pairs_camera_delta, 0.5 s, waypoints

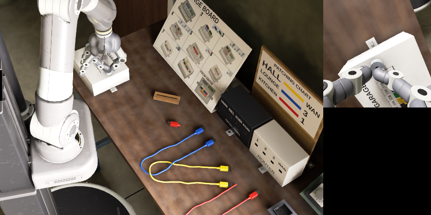R -204 -157 1913, 0 62 79, -100 1 -1, 0, tips 0 -20 173, 30 96 176, 0 4 173, -30 96 176. Camera 1521, 0 -62 -79

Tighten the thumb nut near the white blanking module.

position x=+0 y=+7 z=+9 rotation rx=+0.0 ry=-22.1 rz=-28.3 grip=-1 thumb thumb_x=+0 thumb_y=+21 thumb_z=-10 index index_x=+0 index_y=-6 index_z=+3 middle middle_x=+0 middle_y=-27 middle_z=-18 ring ring_x=+0 ring_y=-6 ring_z=+3
